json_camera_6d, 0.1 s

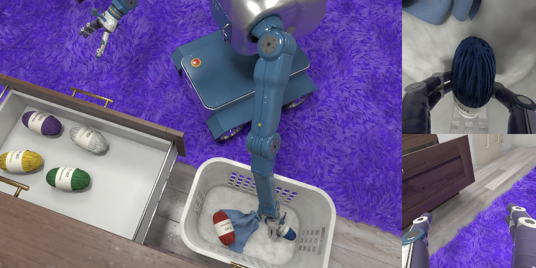R -446 -366 1244, -68 69 25, -55 -71 44, 126, tips 0 -75 146, 12 74 147, -12 74 147. L 361 433 1410, 36 59 73, 55 -76 34, 49, tips 0 34 144, 12 -32 145, -12 -34 146. Camera 1512, 0 -36 -93
{"right": {"position": [-0.446, -0.366, 1.244], "rotation": [-0.476, -0.161, -0.864, -0.554, -0.708, 0.438], "gripper": 0.126, "thumb": [0.000, -0.075, 0.146], "index": [0.012, 0.074, 0.147], "middle": [-0.012, 0.074, 0.147]}, "left": {"position": [0.361, 0.433, 1.410], "rotation": [-0.753, -0.275, 0.597, 0.549, -0.762, 0.343], "gripper": 0.049, "thumb": [0.000, 0.034, 0.144], "index": [0.012, -0.032, 0.145], "middle": [-0.012, -0.034, 0.146]}}

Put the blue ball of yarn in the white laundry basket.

{"right": {"position": [-0.446, -0.366, 1.244], "rotation": [-0.476, -0.162, -0.865, -0.554, -0.708, 0.438], "gripper": 0.126, "thumb": [0.000, -0.075, 0.146], "index": [0.012, 0.074, 0.147], "middle": [-0.012, 0.074, 0.147]}, "left": {"position": [0.361, 0.433, 1.410], "rotation": [-0.753, -0.275, 0.598, 0.549, -0.763, 0.341], "gripper": 0.100, "thumb": [0.000, 0.062, 0.145], "index": [0.012, -0.059, 0.147], "middle": [-0.012, -0.059, 0.146]}}
